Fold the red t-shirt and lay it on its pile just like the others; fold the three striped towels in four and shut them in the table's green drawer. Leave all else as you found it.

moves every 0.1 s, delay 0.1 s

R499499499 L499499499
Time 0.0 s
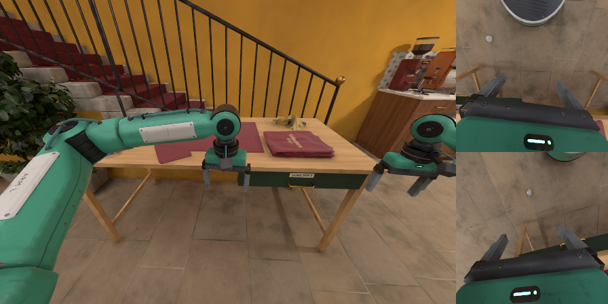C532 R627589335501600500402501518110e655548247 L498586340500600500402500517110e406543335 E510531

L485499499
L463499499
L447499499
L444498498
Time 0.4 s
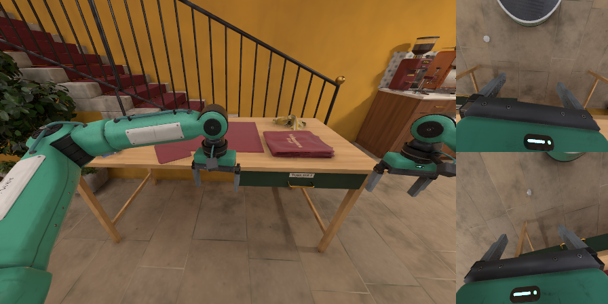C532 R627589335501600500402501518110e655548247 L485586340501600500402500517110e393545330 E510531

L445498498
L447499499e455506470
L446499499e457506467
L445498498e460507465
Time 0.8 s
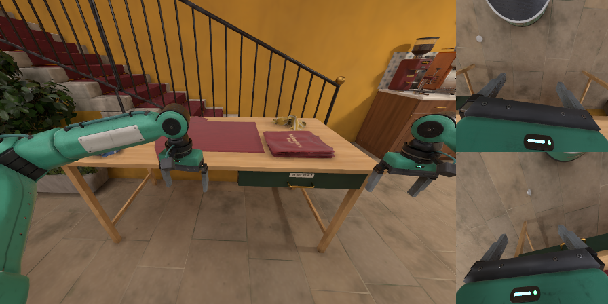C532 R627589335501600500402501518110e655548247 L461585340501600500402501517110e372549317 E510531

L446499498
L447499499
L446499499
L446498499
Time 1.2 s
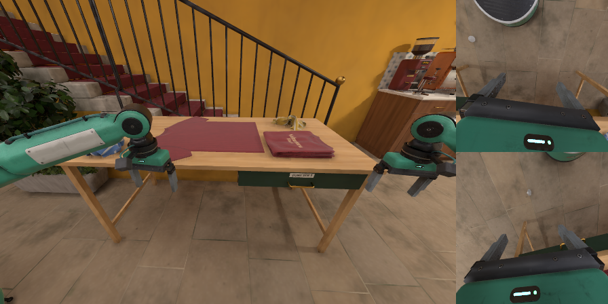C532 R627589335501600500402501518110e655548247 L440585340501600500402501517110e360552304 E510531

L446499499
L447499499
L447498499500501501500
L447498499
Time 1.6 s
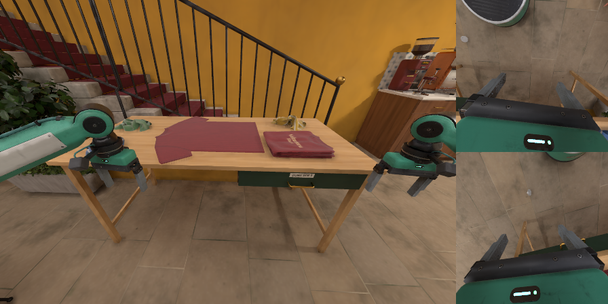C532 R627589335501600500402501518110e655548247 L417585340501600500402500518110e348557286 E510531

L447499499
L447499499
L461499499
L483499498
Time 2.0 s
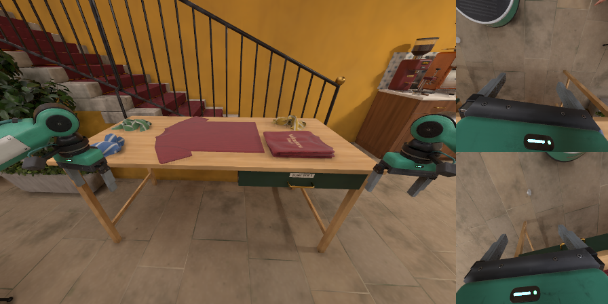C532 R627589335501600500402501518110e656548248 L394585340500600500402500518110e342560270 E510531

L497499499
hold
R500499499 L501499499500500500500
hold
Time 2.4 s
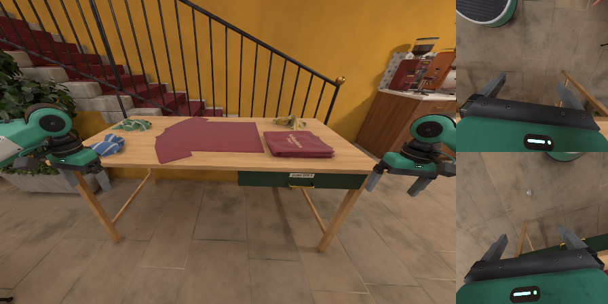C532 R627589335501600500402501518110e655548248 L391585339500600500402500518110e341561268 E510531

hold
R500497499 L500497500
R500493499e500494502 L500493500e501493502
R500489499e500489501 L500489499e500488501
R500486499e500485501 L500486498e500485501
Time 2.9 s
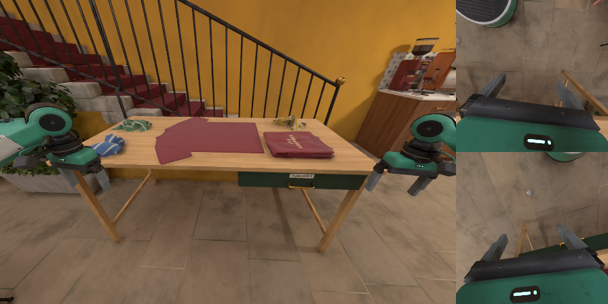C532 R627588335501600500402501518110e655549247 L391585340500600500402500518110e341562268 E510531

R500483499e499483501 L500483498e500483501
R500479499e499480502 L500479499e501479502
R500476499e499478502 L500476500e501477503
R500473499e499477502 L501473499e501477504
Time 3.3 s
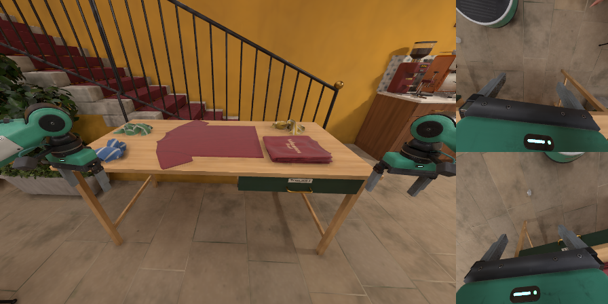C532 R627588335501600500402501518110e655549248 L391585339500600500402500518110e341562268 E510531

R500473499e499478502 L501473499e501478503
R500477499e499479502 L500477499e501479502
R500480499e499480502 L500479499e500480502
R500481499e500481501 L500481499e500481501
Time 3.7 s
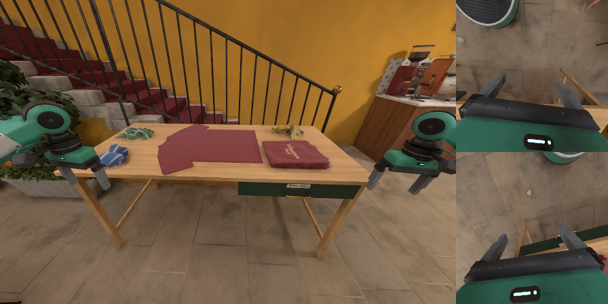C532 R627587335501600500402501518110e655547248 L392583339500600500402500518110e341560268 E510531

R500480499e500481501 L500480499e500480501
R500479499e500479502 L500479499e500479501
R500478499e499478502 L500478499e500478502
R500477499e499478502 L500477499e501478502
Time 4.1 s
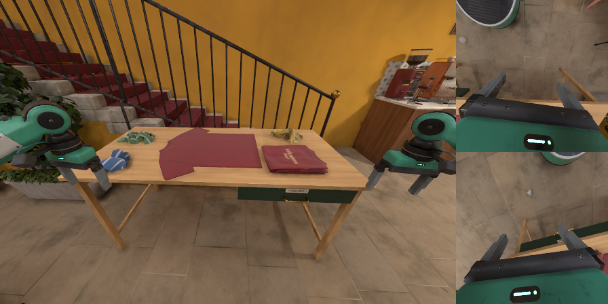C532 R627587335501600500402501518110e655549248 L392583339500600500402500518110e341562268 E510531

R500478499e499479501 L500478499e500479502
R500480499e500481501 L500480499e500480502
R500480499e500481501 L500480499e500480501
R501479499e500479501 L500479499e500479502
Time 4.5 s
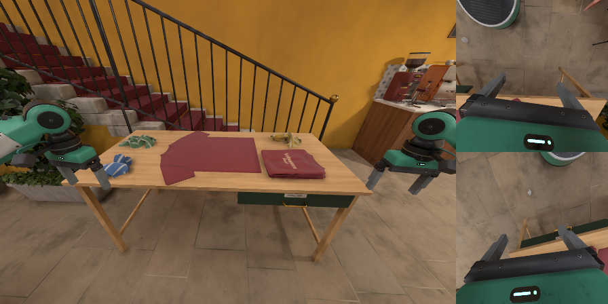C532 R627587335501600500402501518110e655548248 L392583340500600500402500518110e341561268 E510531

R500477499e499478501 L500477499e501478502
R500478498e499479502 L500478498e501479502
R500481499e500481502 L500481499e500481501
R500480499e500481502 L500481499e500480502
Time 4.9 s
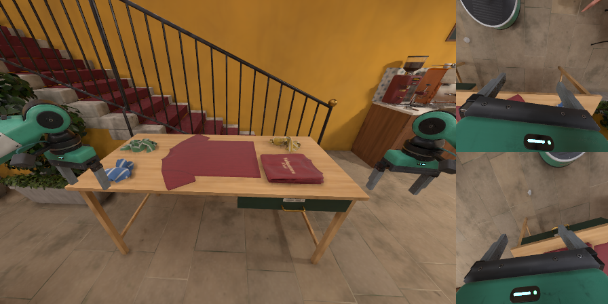C532 R627587335501600500402501518110e655548248 L392583339500600500402500518110e341561268 E510531

R500478499e500479502 L500478499e500478502
R500478498e500478501 L500477498e500477502
R500477498e499477502 L500476498e501477502
R500477499e499478502 L500477499e501478502
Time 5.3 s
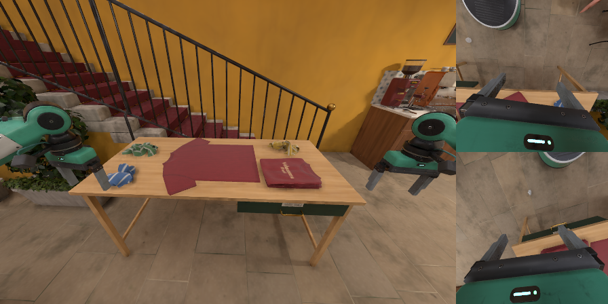C532 R627587335501600500402501518110e655547247 L391583339500600500402500518110e341560268 E510531

R500478499e499479502 L500478499e501479502
R500480499e499480502 L500480499e501480502
R500480499e499481502 L500481499e501481502
R500481499e499482502 L500481499e501482502
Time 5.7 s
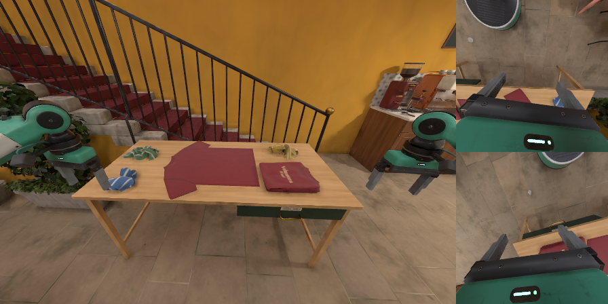C532 R627587335501600500402501518110e655548247 L391583339500600500402500518110e341561268 E510531

R500482499e500483502 L500482499e501483502
R500482499e500483502 L500482499e501482502
R500481499e500481502 L500481498e500480502
R500480498e500479501 L500479498e500479502
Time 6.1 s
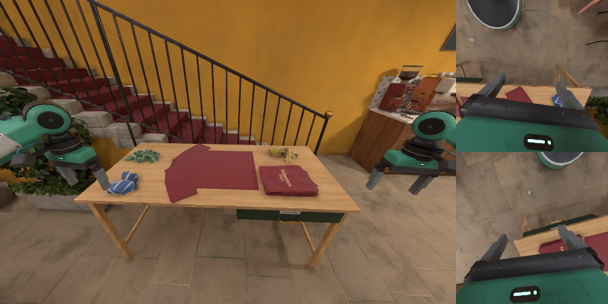C532 R627587335501600500402501518110e655547247 L391583339500600500402500518110e341560268 E510531

R500481498e500479501 L500481499e500478501
R500484499e500481501 L500484499e500479501
R500488499e500486502 L501488499e500485501
R500493499e499492502 L501493498e501492502
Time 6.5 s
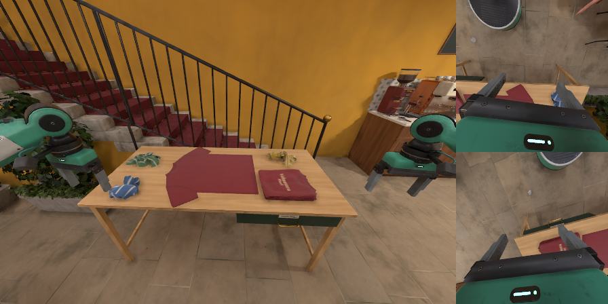C532 R627589335501600500402501518110e655549247 L391585340500600500402500518110e341561268 E510531

R500496499 L500495499
L500497499
hold
hold
hold
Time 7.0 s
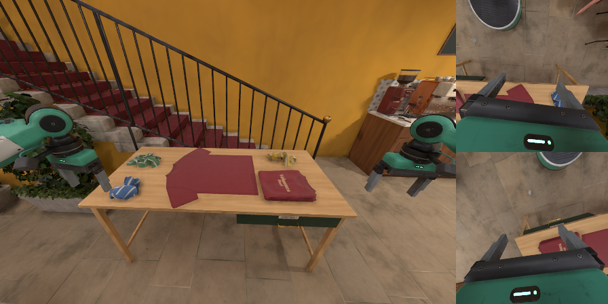C532 R627589335501600500402501518110e655548247 L392585339500600500402500518110e341561267 E510531

B503501501
B509504502
B517508503
R499500502 B524512504
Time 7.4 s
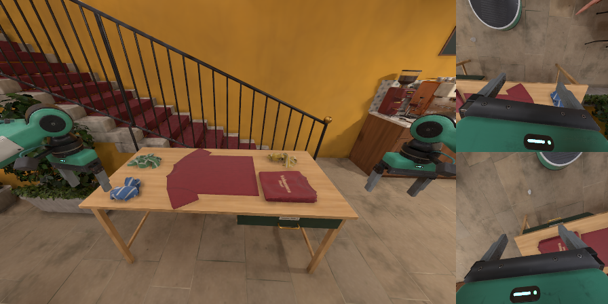C531 R627589336501600501402500518110e655548249 L391585340500600500402500518110e340561269 E510531

B531515505
B537518507
B543520508
B548523509
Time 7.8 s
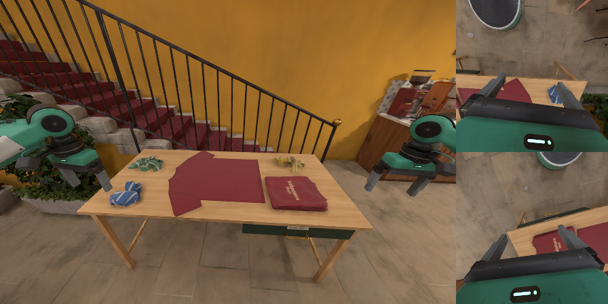C532 R627589336501600500402501518110e655548248 L392585340500600500402500518110e341561268 E510531

B552525509
B556527510
B558527511
B559528511
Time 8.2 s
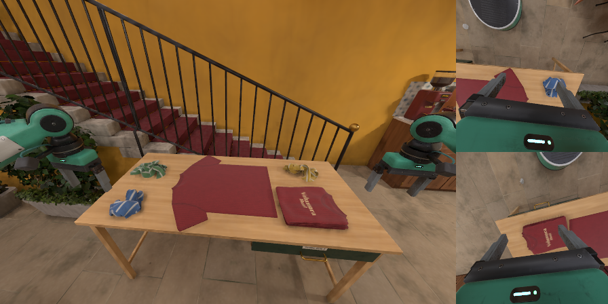C532 R627589336501600500402501518110e656548244 L392585340500600500402500518110e342561265 E510531

B559528511
B559528511
B557527510
B554526510
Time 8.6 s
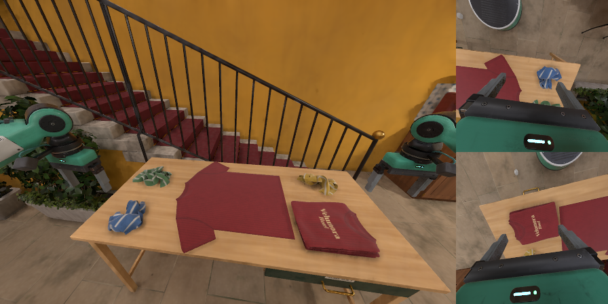C532 R627589335501600500402501518110e656548243 L391585339500600500402500518110e342561264 E510531

B551524509
B547522508
B541520508
B535517507
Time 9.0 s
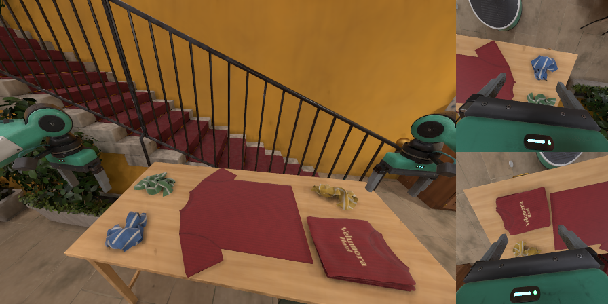C532 R627589335501600500402501518110e656548246 L391585339500600500402500518110e341561266 E510531

B528514505
B521510504
B514506503
B506503501
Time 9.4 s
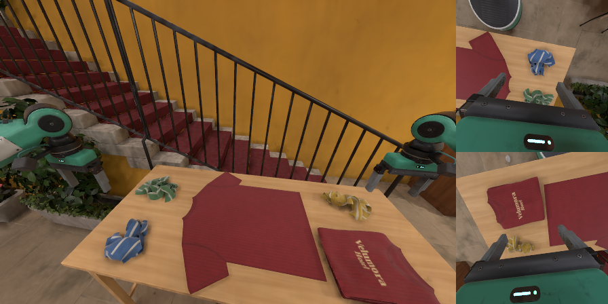C532 R627588335501600500402501518110e656548245 L392585339500600500402500518110e341561265 E510531

hold
hold
hold
hold
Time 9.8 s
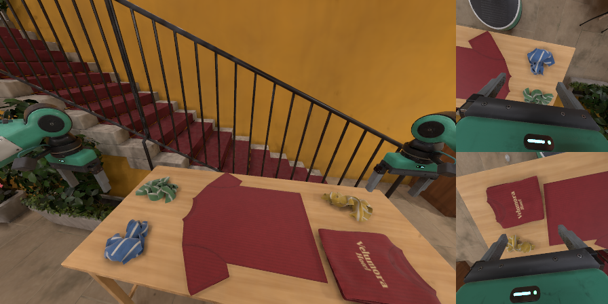C532 R627588335501600500402501518110e655548247 L391585339500600500402500518110e341561268 E510531

hold
hold
hold
hold
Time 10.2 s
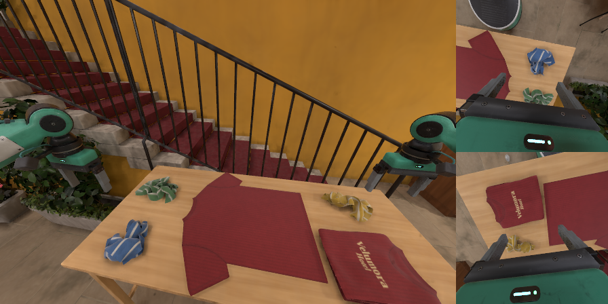C532 R627589335501600500402501518110e655548247 L392585339500600500402500518110e341561267 E510531

E498506
E490527
E479556
E470582
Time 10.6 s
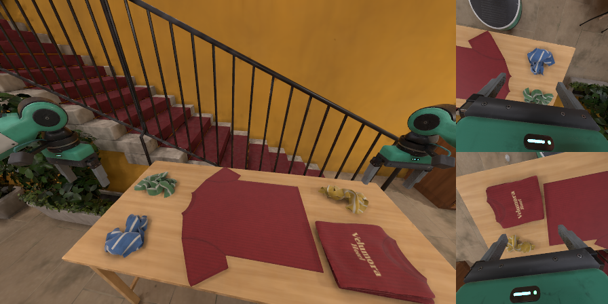C535 R624587339501600500401501516110e655546251 L389584337500600500401500516110e340559264 E508534

E467590
E472577
E483548
hold
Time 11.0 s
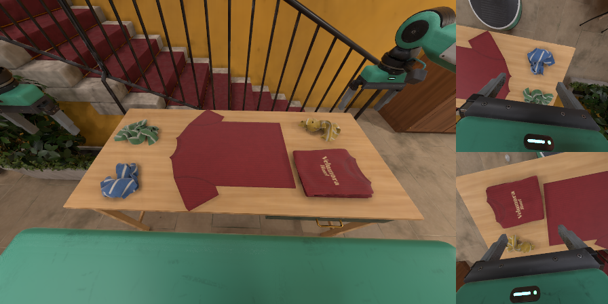C557 R607579360501600500400501502110e650538278 L375576325500600500400500502110e336551246 E501556

hold
hold
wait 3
R500500499 L500500499
R500504499e499504502 L500504499e500504503
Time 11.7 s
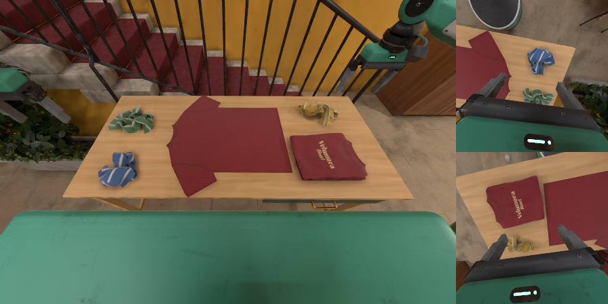C558 R606579362501600500400501501110e650538280 L374575325500600500400500501110e336551245 E500557

R500509499e499510502 L500509499e500510503
R500515499e499516502 L501514499e500516503
R500520499e499520502 L501519499e500519502
R501524499e500522501 L500525499e500520500
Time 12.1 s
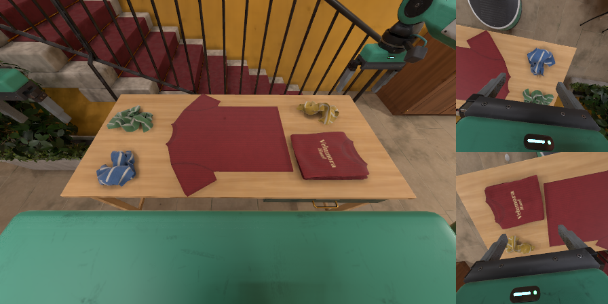C558 R606579362501600500400501501110e650539280 L374576325500600500400500501110e336552245 E500557

R501524499e500521501 L500524498e500520500
R500520498e499520501 L501520498e500519501
R500517498e499519502 L501517499e500519503
R500518499e499519502 L500517499e500519503
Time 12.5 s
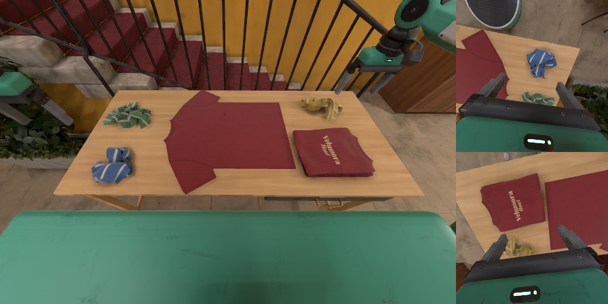C558 R606581362501600500400501501110e650540280 L374577325500600500400500501110e336552245 E500557

R500517499e499519502 L500518499e500519503
R500518499e499519502 L500519499e500519502
R501518499e499519502 L500518499e500519502
R501518499e499519502 L500518499e500519502
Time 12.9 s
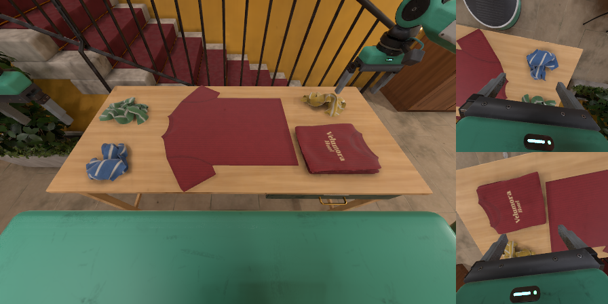C558 R606581362501600500400501501110e650540280 L374577325500600500400500501110e336552245 E500557

R500518499e499519502 L501518499e500519502
R500518499e499519502 L501518499e500519502
R500518499e499519502 L500517498e500519502
R500518498e499519501 L500518498e500519502
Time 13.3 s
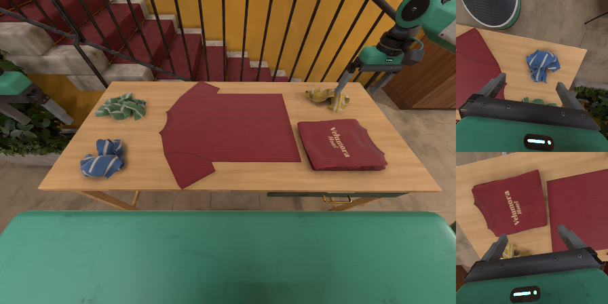C558 R606581362501600500400501501110e650540280 L374577325500600500400500501110e336552245 E500557

R500518498e499519501 L500519499e500519502
R500518499e499519502 L500518499e500519503
R501515499e499518502 L501514499e500519504
R501510499e499514502 L501510499e500515504
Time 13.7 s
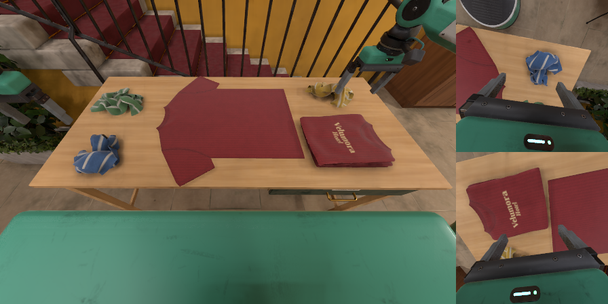C558 R606580362501600500400501501110e650539280 L374577325500600500400500501110e336551245 E500557

Re499507502 Le500508503
hold
hold
hold
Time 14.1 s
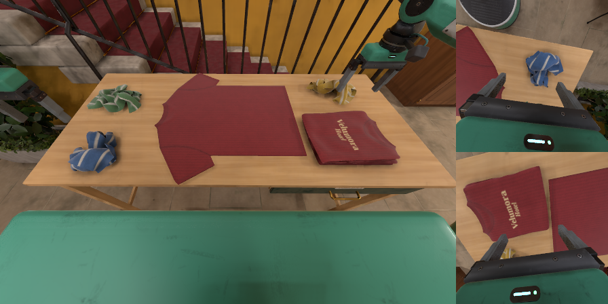C558 R606579362501600500400501501110e650538280 L374575325500600500400500501110e336551245 E500557

hold
R496508496500493500495 L513508497500507500495
R491515493500485500489 L525516496500515500489
R490517492500483500500 L530518495500517500500
